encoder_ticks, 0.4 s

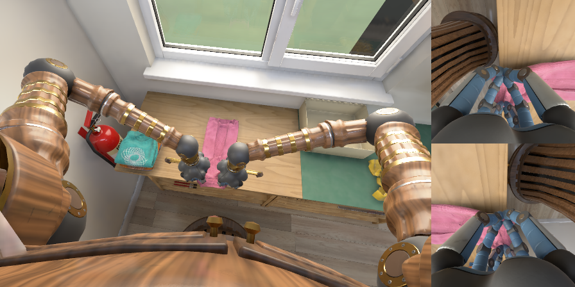R joints 29 67 -127 120 50 -69 -29, 374 -5 903, -3 7 -100, -70 71 7, 2, tips 0 -9 179, 11 -2 180, -1 12 180, -15 0 179. L joints 42 77 -138 126 48 -59 -35, 374 136 902, -3 -7 -100, 71 70 -7, 0, tips 0 9 179, 11 2 179, -2 -11 179, -13 -3 177. Torso joints 550. Base. Camera 100 11 1776, 46 7 -88, 15 -99 0
2379,2814,598,3414,2622,1268,1713,2,0,-9,179,11,-2,180,-1,12,180,-15,0,179,2526,2928,473,3486,2592,1382,1650,0,0,9,179,11,2,179,-2,-11,179,-13,-3,177,550,0,0,2048

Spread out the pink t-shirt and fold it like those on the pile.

2384,2846,650,3367,2792,1290,1595,0,0,18,161,-28,0,149,0,-28,149,23,0,151,2499,2983,518,3435,2806,1425,1520,0,0,-17,160,-28,0,150,0,27,150,19,0,153,550,0,0,2048
